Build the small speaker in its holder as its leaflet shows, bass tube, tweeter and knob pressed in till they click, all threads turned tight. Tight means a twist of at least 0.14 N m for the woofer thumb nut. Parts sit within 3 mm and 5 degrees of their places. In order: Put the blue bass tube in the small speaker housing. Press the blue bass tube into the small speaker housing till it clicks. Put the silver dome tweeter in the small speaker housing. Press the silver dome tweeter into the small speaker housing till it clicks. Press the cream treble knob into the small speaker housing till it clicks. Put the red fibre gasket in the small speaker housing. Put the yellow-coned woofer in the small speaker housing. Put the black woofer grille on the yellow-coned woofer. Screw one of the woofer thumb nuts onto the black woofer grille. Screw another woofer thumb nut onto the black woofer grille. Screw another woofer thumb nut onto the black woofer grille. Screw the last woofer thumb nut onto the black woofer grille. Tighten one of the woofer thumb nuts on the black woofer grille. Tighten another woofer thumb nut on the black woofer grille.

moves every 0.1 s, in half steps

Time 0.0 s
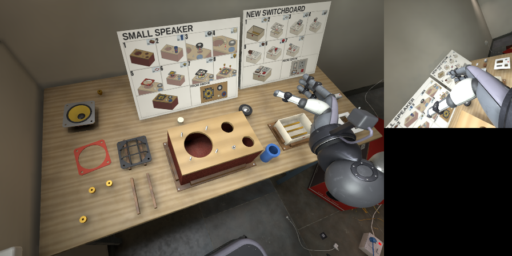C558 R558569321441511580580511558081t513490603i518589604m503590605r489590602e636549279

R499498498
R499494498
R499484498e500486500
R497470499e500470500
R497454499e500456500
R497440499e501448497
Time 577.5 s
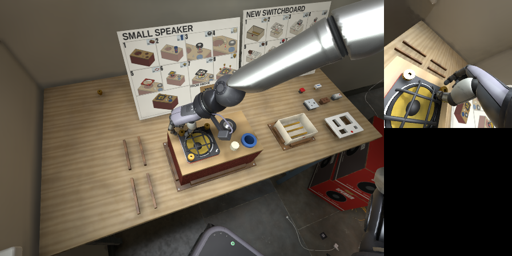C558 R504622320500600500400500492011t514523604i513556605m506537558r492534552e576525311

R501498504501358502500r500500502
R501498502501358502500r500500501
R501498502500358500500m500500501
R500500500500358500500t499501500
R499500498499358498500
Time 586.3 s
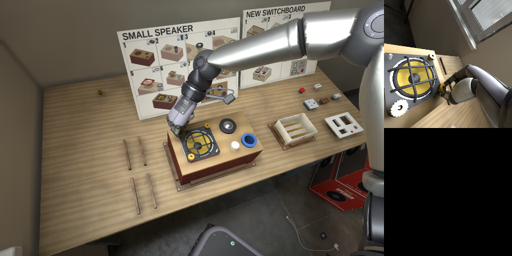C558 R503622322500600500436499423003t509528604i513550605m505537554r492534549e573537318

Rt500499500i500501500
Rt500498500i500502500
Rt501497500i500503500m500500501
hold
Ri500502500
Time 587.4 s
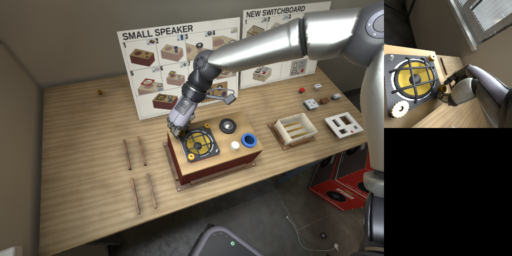C558 R504622321500600500437500422011t512522604i513556605m505535561r492534555e573537318

hold
Rm500501501
Rm500501501
Rt500503500i499496500m500501501
Rt501504500i500495500
Rt500504500i500495500
Rt500498500i501495500
Rt501505499i501494498
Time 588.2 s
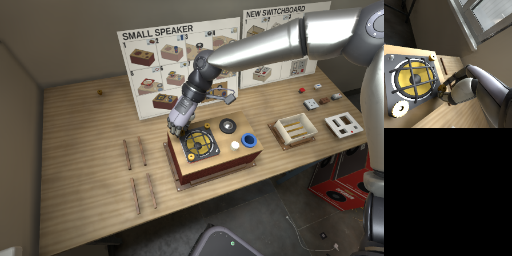C558 R504622321500600500437500422008t512523604i513552606m505537562r492534555e573537318

Rt502518494i503482493m500500498r500500498
Rt503530487i505473485m500500497
Rt504533484i506471483r500500497
Ri507470482m500500497
Ri506470483r500500498
Rm500500497r500500498
Rr500500498
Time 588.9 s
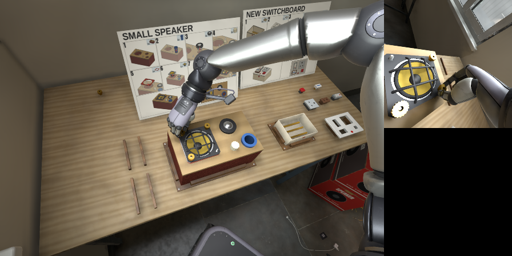C558 R504622321500600500437500422004t513526604i513550605m506537557r492534551e573537318

hold
Rm500500498r500500498
hold
R501498497500504500500
R501498497500514500500m500501498r500501499
R501498497500522500500
R501498497500528500500
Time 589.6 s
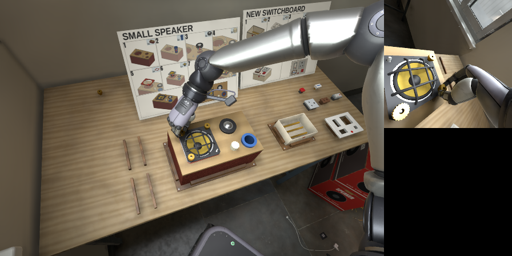C558 R504622321500600500433500426005t512526604i513550605m506538553r492535548e574536318

R501498497500524500500
R499498498500516500500r500501499
R499498498
hold
hold
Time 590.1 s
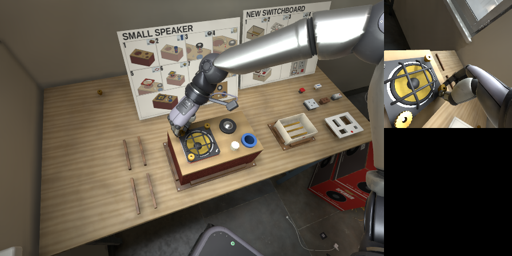C558 R504622321500600500425500434005t510527604i514550605m506538553r492536547e576535317

R499498498500510500500
R499498498500520500500
R499498498500528500500t508532484r500501500
R499498498502528499500
R499498498502520499500
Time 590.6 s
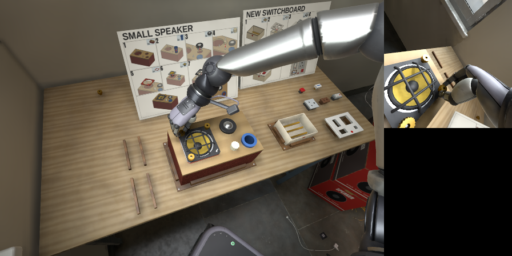C558 R504622321500600500417500444005t510527604i514550605m506538553r492536547e577533316

hold
hold
R499498498500502500500
hold
hold
R501498497500510500500
